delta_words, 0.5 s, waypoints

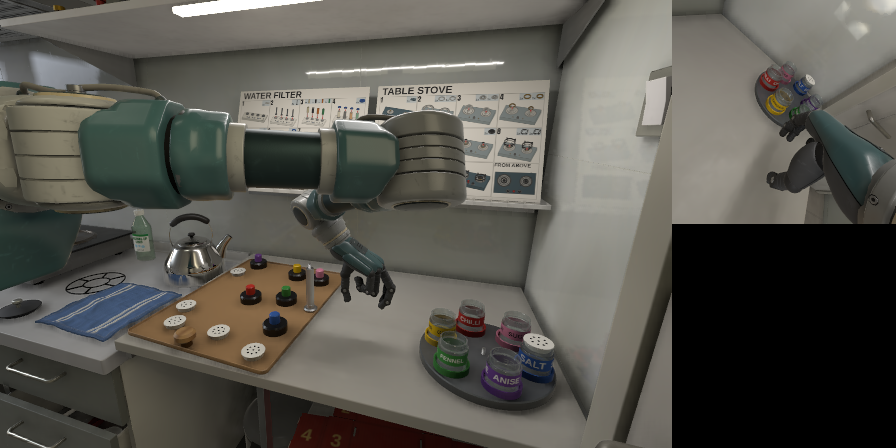R 62 336 627, 0 100 0, 97 -1 -26, 59, tips 15 10 125, 24 83 125, 6 84 126, -10 40 66, -21 39 60. Base. Camera 1303, 0 27 96, 100 0 0

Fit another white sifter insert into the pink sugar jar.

R left 190 down 21 away 55 ccw 28 open 1t500500500i500500500m500500500r500500500l500500500 B500500500
